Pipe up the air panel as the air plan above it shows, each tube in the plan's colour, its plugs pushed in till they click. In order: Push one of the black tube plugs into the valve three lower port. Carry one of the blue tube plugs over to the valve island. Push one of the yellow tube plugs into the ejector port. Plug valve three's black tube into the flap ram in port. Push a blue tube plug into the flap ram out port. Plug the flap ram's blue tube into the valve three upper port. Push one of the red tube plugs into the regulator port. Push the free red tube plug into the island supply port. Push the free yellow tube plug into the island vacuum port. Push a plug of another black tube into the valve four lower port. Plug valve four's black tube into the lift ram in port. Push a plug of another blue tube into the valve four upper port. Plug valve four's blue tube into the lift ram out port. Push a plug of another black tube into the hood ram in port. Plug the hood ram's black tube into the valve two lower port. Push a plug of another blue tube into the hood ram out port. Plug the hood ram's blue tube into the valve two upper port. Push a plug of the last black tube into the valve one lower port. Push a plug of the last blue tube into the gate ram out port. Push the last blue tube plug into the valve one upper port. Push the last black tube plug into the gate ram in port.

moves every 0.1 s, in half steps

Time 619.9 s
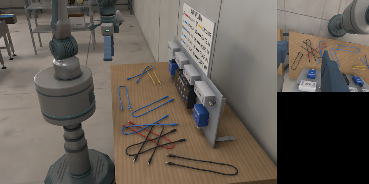C530 R465606519500600500498500600090e399520584

R497498503
R497500503
R497508503e501512499
R499520501e500524500
R497532503e500536500
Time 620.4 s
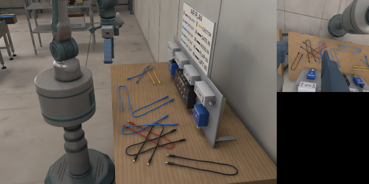C530 R465609519500600501498499600090e399523584

R497540503e501540499
R497548503e501542499
R499546501e503542497
R499542501e501542499
R497538503e500542500
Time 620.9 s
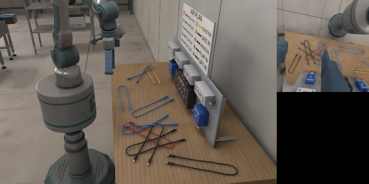C530 R465622519500600501498499600090e399534584

R497538503e500542500
R497538503e500542500
R499540501e501542499
R499540501e501542499
R497538503e500542500
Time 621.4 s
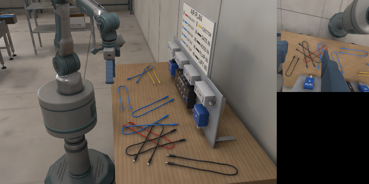C530 R465634519500600501498499600090e399545584

R497536503e500542500
R497540503e500542500
R499540501e501542499
R499540501e501542499
R498536504e500542500
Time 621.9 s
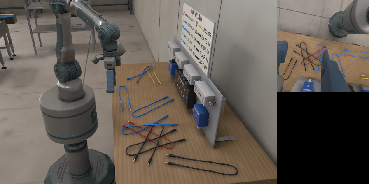C530 R465645519500600501498499600090e399557584

R498538504e500542500
R497538503e500542500
R499534501e500542500
R499522501e499538501
R499510501e499522501
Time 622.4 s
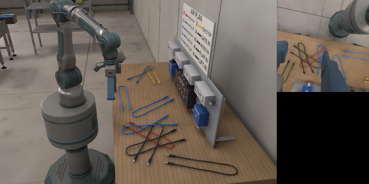C530 R465654519500600501498499600090e399568584

hold
hold
hold
hold
hold
R485490492501494501500
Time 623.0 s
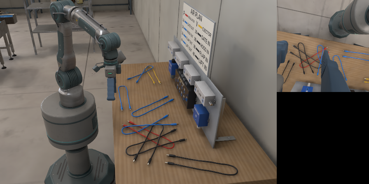C530 R464654519500600501497499600090e399569584

R471482480504484502500
R455472465508466503500
R443464455511452506460
R429456442510450508460
R423450435508456509460
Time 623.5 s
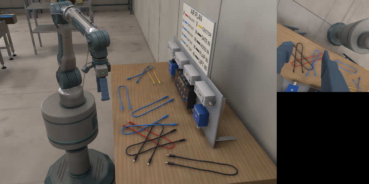C530 R450645506494600508462490592069e400569579

R425452438504474507464
R434456444
R444464453
R457470464
R469480474
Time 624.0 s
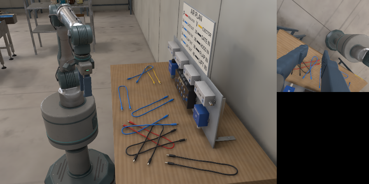C530 R436635493492599509456488589045e400571572

R478486485
R488492495
R494496500
hold
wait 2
R497496503
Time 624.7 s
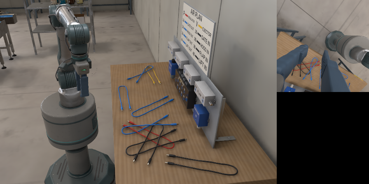C530 R434634491491599508456489589045e399571571

R496494504
hold
hold
hold
B500501500
B499506500
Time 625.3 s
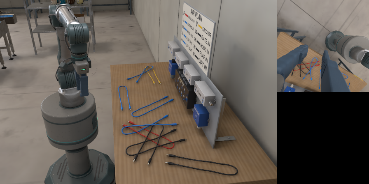C530 R434634491491599508456489589045e399571572

B499513500
B498519500
B497525500
B496532500
R497498503 B496538500
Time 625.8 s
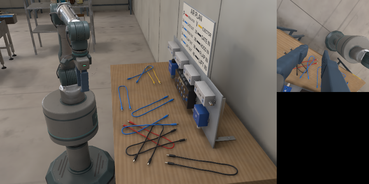C530 R432634502491599508456488589045e398571583

B496543500
B495548500
B494553500
B494558500
B493562500
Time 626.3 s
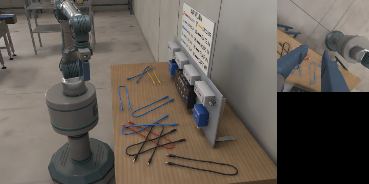C530 R429634529491599508456488589045e395571610

B493565500
B493567500
B493570500
B492572500
B492572500
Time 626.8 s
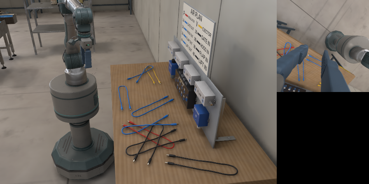C530 R425634566491599508456488589045e390571647

B492572500
B492573500
B492572500
B492571500
B493569500
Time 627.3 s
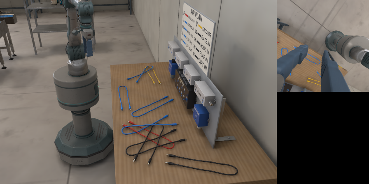C530 R420634605491599508456489589045e385571686

B493566500
B493562500
B494559500
B494555499
B495550499
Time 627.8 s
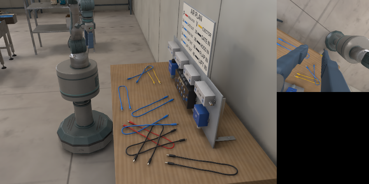C530 R416634639491599508456489589045e382571719

B495545500
B496540500
B496534500
B497528500
B497522500
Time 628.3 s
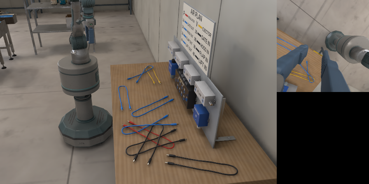C530 R413634659491599508456489589045e379571739

B498516500
B499509500
B501504500
B507508500
B516518500
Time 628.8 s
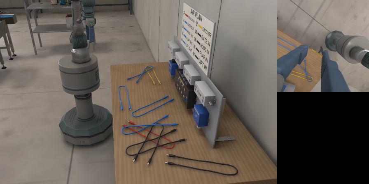C530 R413634664491599509456488589045e380571745

B524529500
B531538501
B535544501
B538547500
B539548500
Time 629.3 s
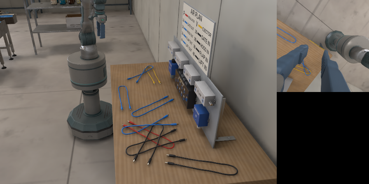C530 R430634686491599508456489589045e396571766

B537545500
B532539500
B525531500
B517522501
B509511501
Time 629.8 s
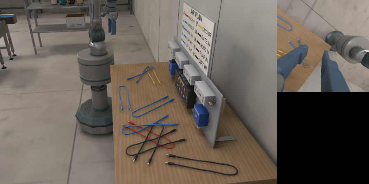C530 R446634705491599508456489589045e411571785

B505503500
B508500499
B517501500
B526502500
B533503500
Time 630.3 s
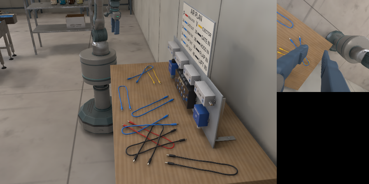C530 R453634706491599508456489589045e419571787

B540504500
B547504500
B553505499
B558505499
B563506500
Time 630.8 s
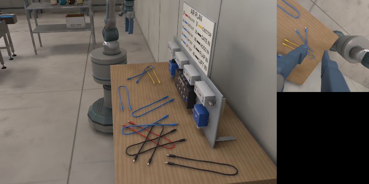C530 R479634709491599508456489589045e445571790

B566506500
B569506500
B570506500
B571506499
B571507499
